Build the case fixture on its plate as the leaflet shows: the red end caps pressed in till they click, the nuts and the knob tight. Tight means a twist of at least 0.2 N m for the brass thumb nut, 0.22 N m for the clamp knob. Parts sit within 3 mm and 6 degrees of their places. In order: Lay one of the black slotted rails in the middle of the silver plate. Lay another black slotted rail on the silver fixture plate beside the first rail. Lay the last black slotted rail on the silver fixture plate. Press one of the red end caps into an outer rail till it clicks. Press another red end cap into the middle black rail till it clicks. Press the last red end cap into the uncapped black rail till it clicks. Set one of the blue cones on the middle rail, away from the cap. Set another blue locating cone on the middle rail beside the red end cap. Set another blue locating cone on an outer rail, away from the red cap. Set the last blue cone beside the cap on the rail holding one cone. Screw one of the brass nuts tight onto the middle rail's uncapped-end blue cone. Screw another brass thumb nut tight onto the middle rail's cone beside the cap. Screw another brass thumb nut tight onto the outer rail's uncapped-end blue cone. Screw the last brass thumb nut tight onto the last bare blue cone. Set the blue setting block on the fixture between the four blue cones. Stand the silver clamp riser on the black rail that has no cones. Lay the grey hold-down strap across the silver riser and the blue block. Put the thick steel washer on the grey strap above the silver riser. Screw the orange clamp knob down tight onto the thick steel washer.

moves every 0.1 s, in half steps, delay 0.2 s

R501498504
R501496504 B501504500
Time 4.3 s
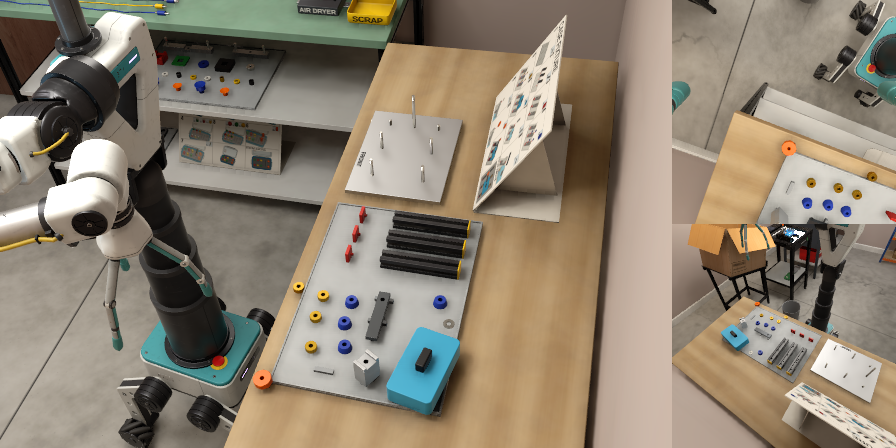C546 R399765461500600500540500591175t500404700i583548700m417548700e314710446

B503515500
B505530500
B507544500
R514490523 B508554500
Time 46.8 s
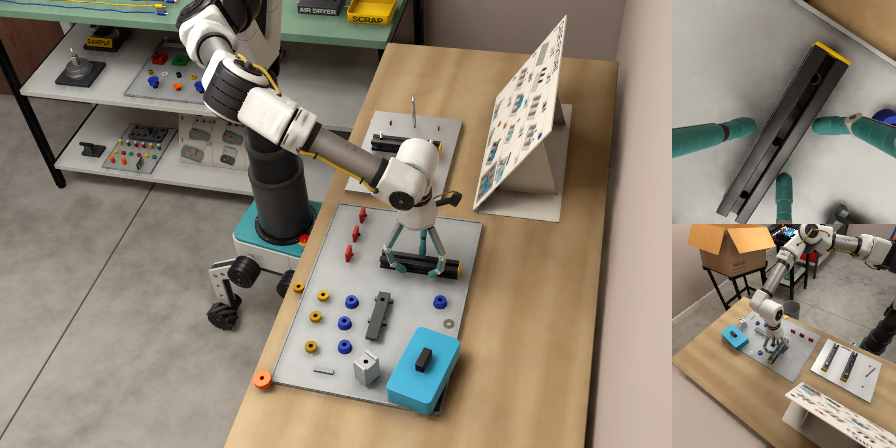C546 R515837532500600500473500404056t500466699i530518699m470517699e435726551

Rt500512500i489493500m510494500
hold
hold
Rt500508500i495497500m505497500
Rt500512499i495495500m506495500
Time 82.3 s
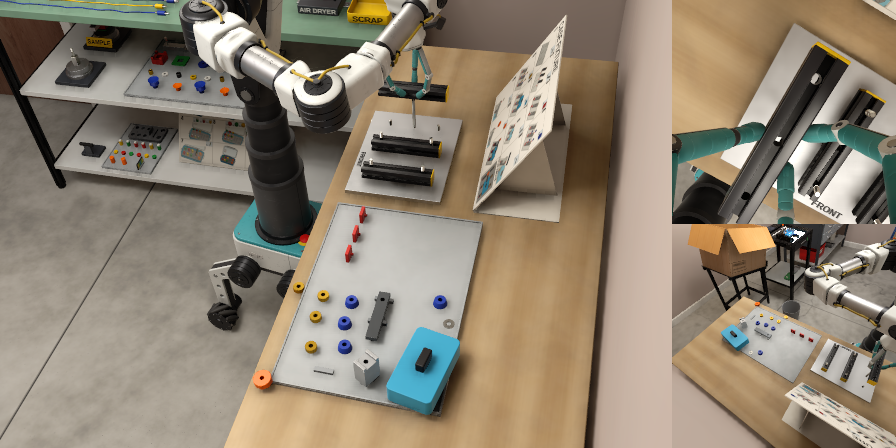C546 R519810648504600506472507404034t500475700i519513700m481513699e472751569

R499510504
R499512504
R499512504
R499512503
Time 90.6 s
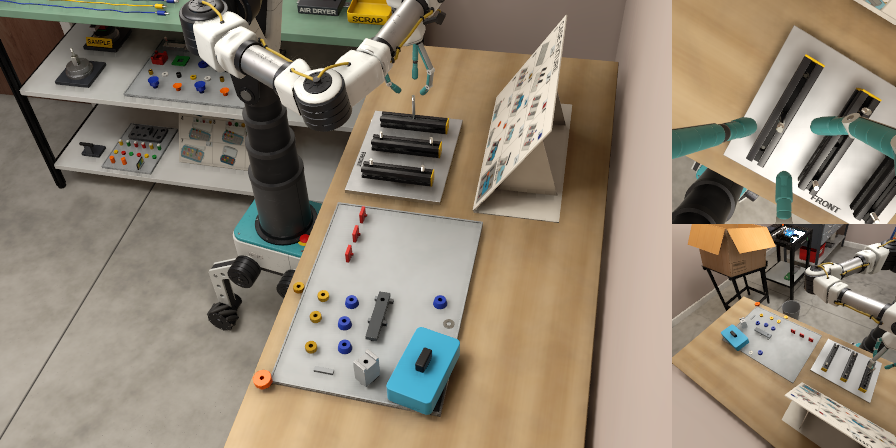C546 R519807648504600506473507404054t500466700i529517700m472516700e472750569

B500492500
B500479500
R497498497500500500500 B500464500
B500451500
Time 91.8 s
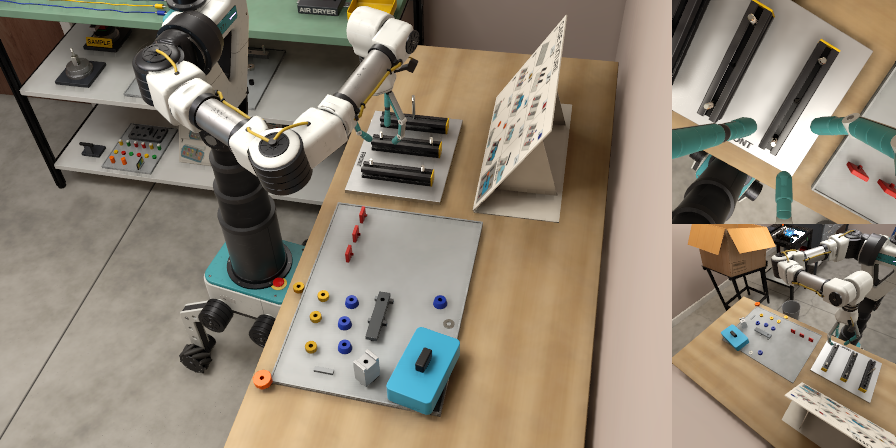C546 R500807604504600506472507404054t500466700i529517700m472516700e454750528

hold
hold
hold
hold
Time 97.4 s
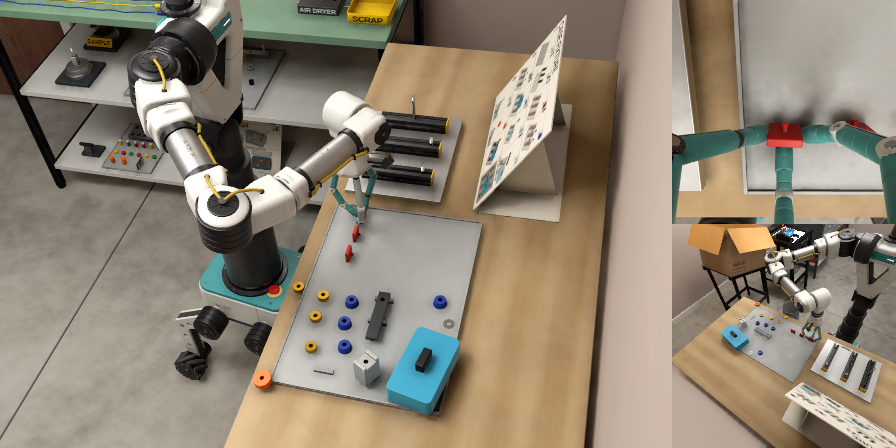C546 R482839575500600500428500430015t500479700i517512700m500500696e427765507

R501428510e505462496
R501410521
R506414553
R509434586
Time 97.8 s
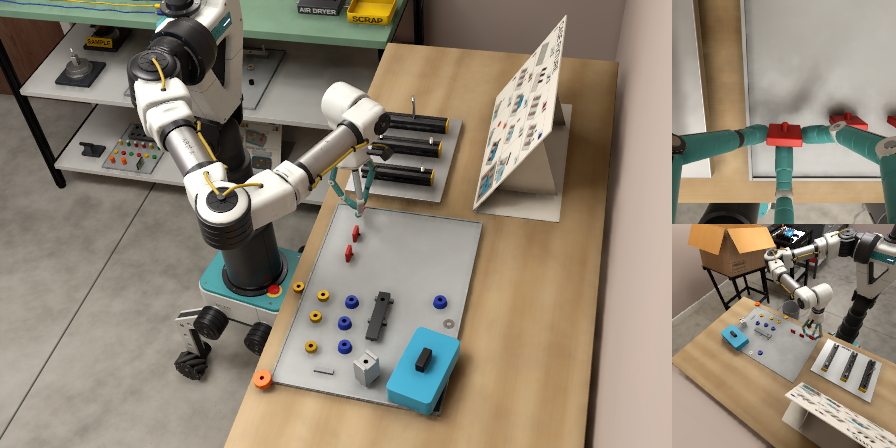C546 R483831575500600500428500430015t500479700i517512700m500500696e427762506

R512462614
R514482626
R512496631
R514498631
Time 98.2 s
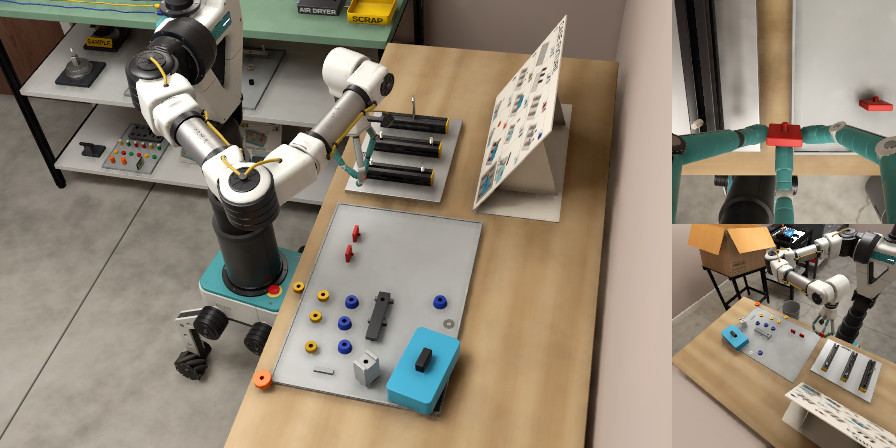C546 R484820590500600500428500430015t500479700i517512700m500500696e439757512

R514498631
R514498631
R512498631
R514498631
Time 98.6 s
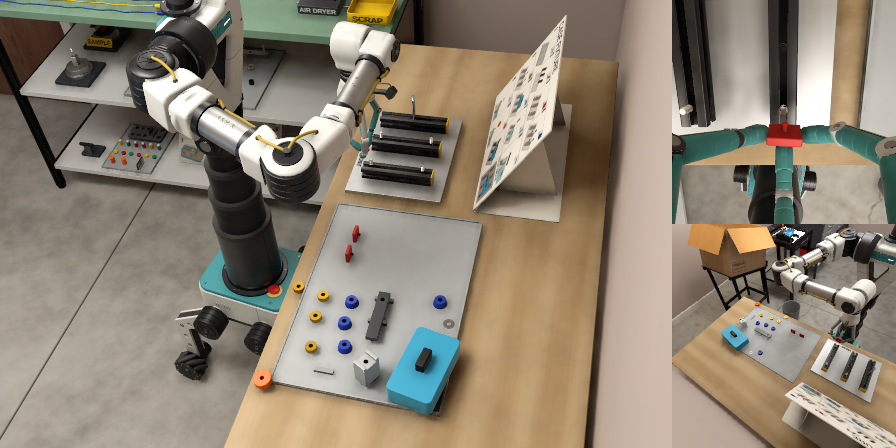C546 R487820613500600499428499430015t500479700i517512700m500500696e457758528

R513498629
R513502629
R513510627
R513522623
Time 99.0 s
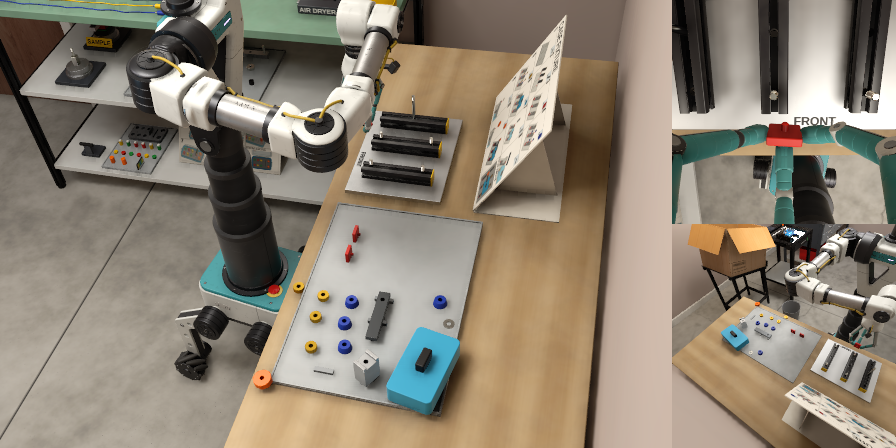C546 R490820635499600499428499430015t500479700i517512700m500500696e470758548

R509548599
R505570570
R502572537
R502556516
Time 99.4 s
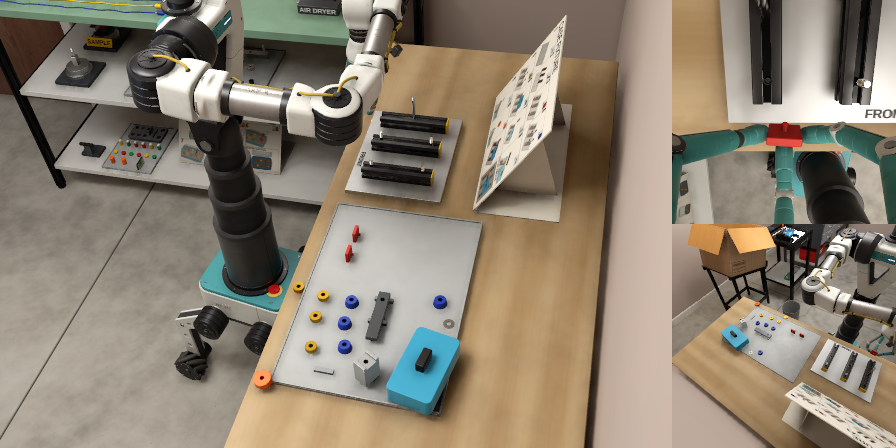C546 R492826655499600499428499430015t500479700i517512700m500500696e478759567

R500532506
hold
R498502501
hold
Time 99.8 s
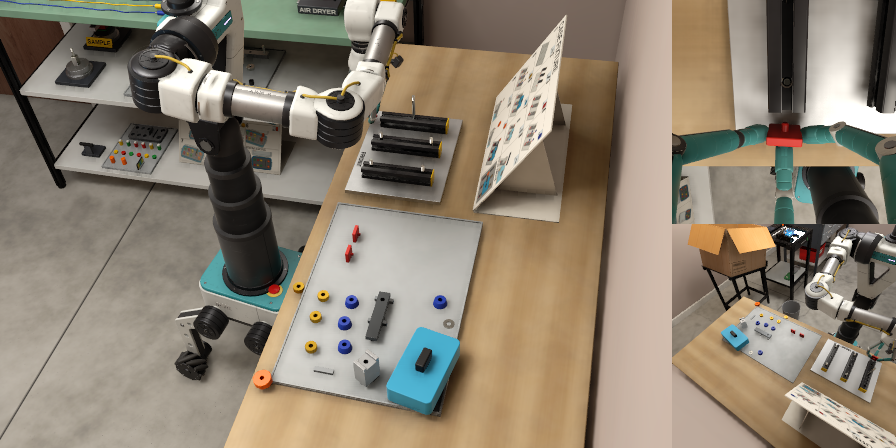C546 R492835659500600500428499430015t500479700i517512700m500500696e478765571

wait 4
R498498501
hold
hold
hold
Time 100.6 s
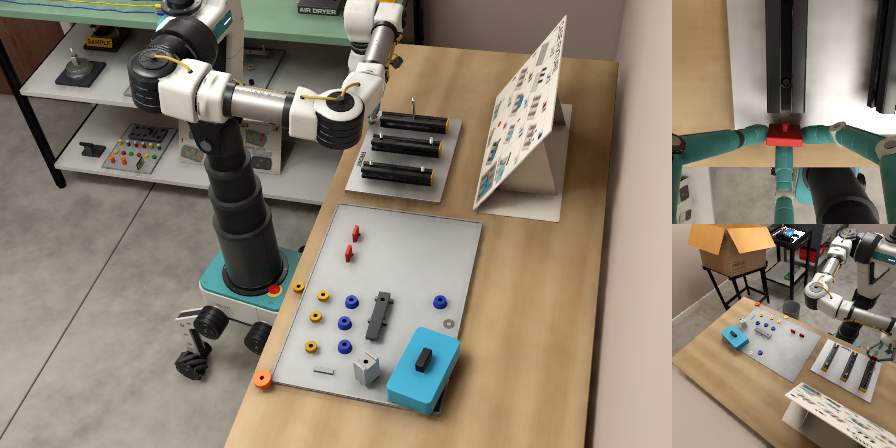C546 R492835658500600500428500430015t500479700i517512700m500500696e478765571

hold
R503500501501498502500
R504502499
R506502498501496504500
R504502499502496506500
R504502501502494506500
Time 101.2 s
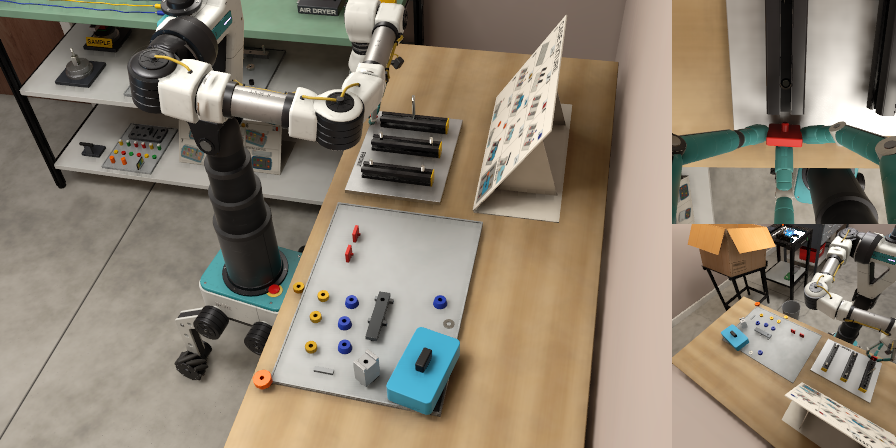C546 R492836658499600500429500430015t500479700i517512700m500500696e478765570

R504502501502494506500
R504502501502494506500
R504502501
R506502500501498504500
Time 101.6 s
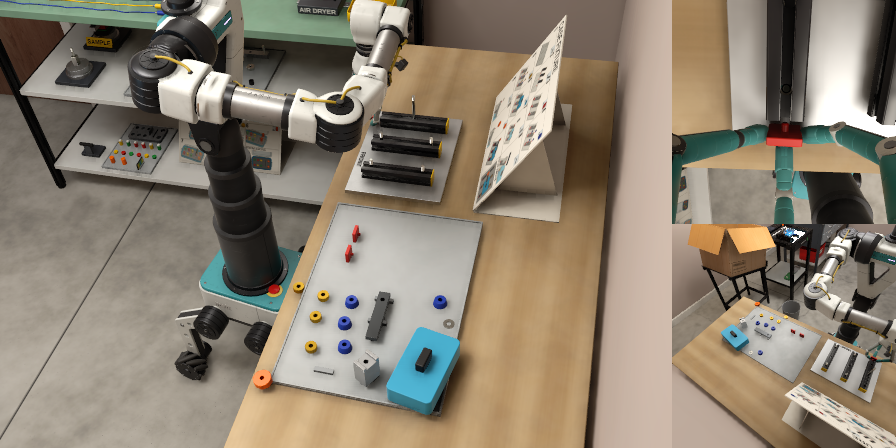C546 R493836658496600501431498427015t500479700i517512700m500500696e478766570

hold
R504500501
R504498501
R504498501
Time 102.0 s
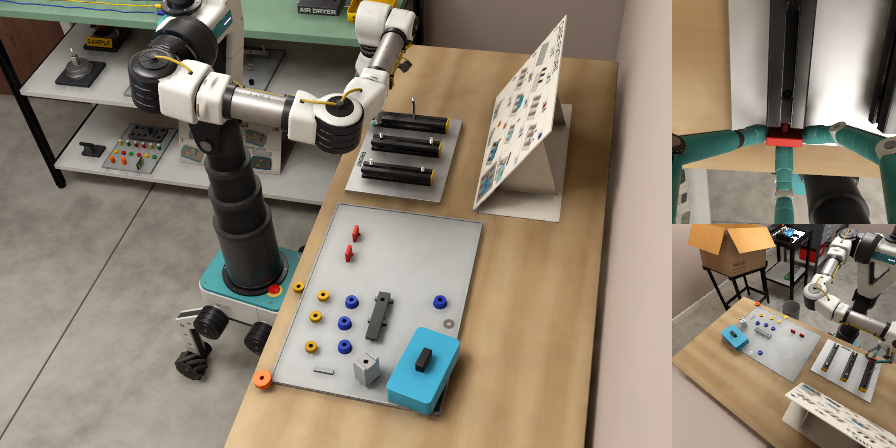C546 R494837657493600502432497426015t500479700i517512700m500500696e477767570

R504498501
hold
hold
hold
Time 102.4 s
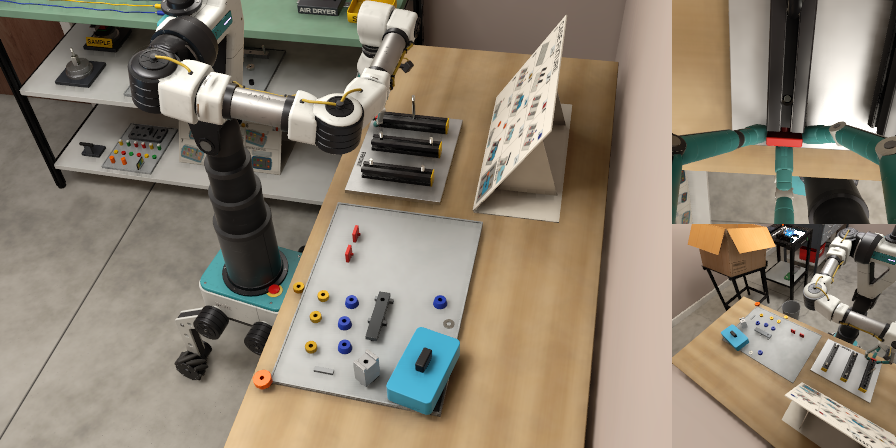C546 R495837657493600502432497426015t500479700i517512700m500500696e477767570

hold
R501500502
R504500501
R506498500
R506498500
R506498500
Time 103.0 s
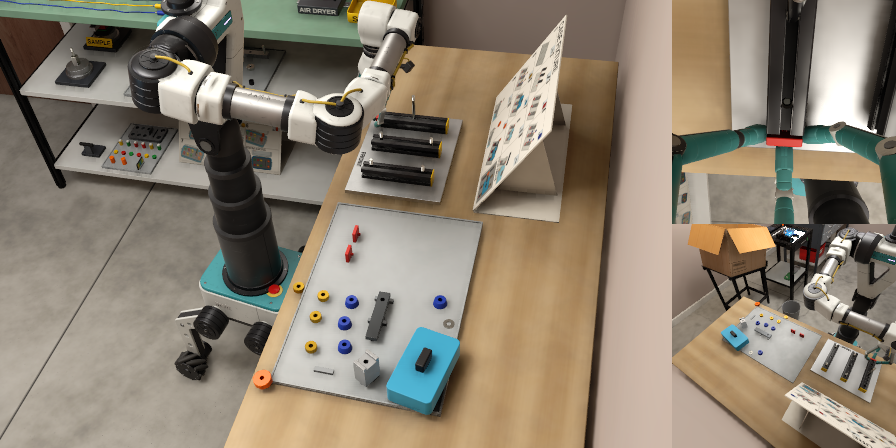C546 R496837657493600502432497426015t500479700i517512700m500500696e477767570

R508498499
R510498499
R510498499
R512500498t500501499i503494499m501499500
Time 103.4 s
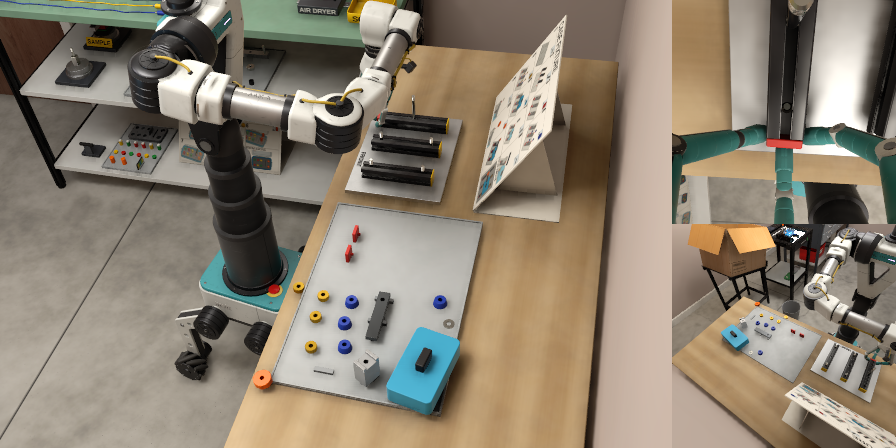C546 R497837657493600502433497426015t500480700i516513700m499501696e477767570

R498500501i505491499m502498500
Ri507488498m503497499
Rt500502499i506487498m505496498
Rt500505499i503487498m505496498
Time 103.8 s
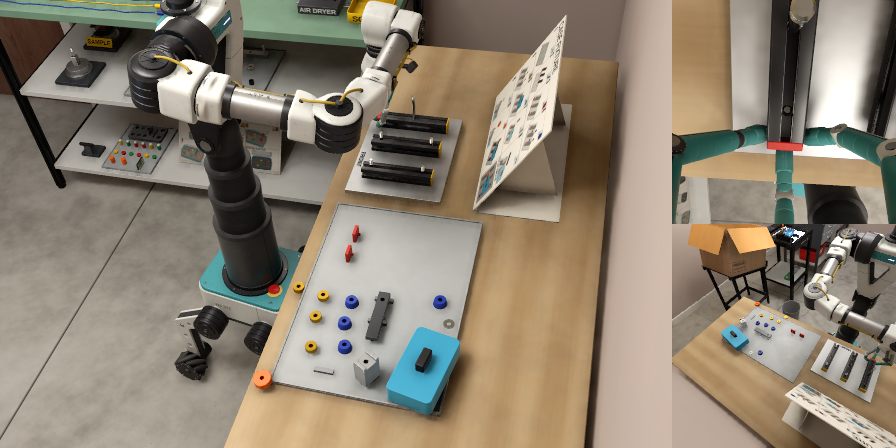C546 R497837657493600502433497426017t500479700i517513700m498501697e477767570

Rt500507498i497488497m505497497
hold
Rt500489500i503502500m488507506
R501498502i505503500m485509506
Rt500488500i507504501m483510506
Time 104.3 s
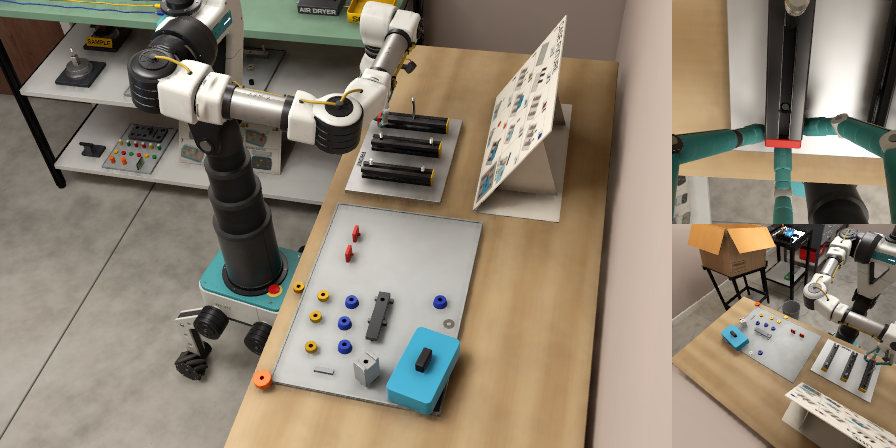C546 R497837656493600502432497426019t500478699i523509699m500499696e477767569

Rt500497500i504503501m497502501
Rt500502500i499502500m505498498
Rt500505500i496501499m508496497
Ri496501499
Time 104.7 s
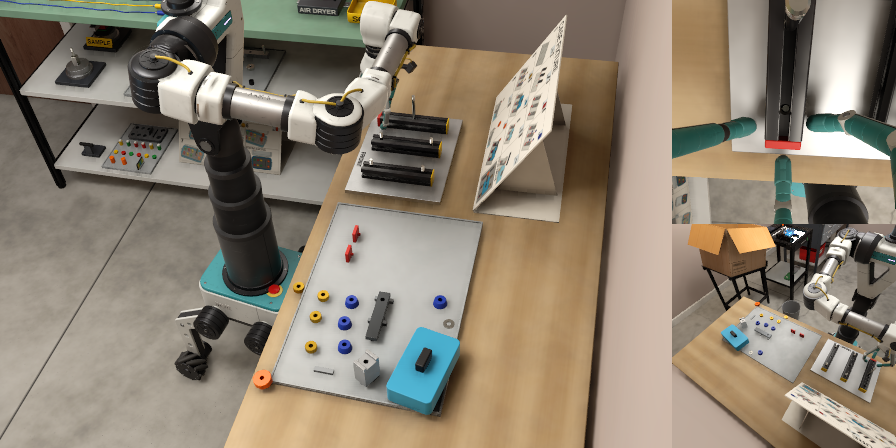C546 R497837656493600502432497426042t500466699i529512700m485508702e477767569

Ri498501500
Rt500501500
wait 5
R499500503
hold
hold
R495482504
R493462505
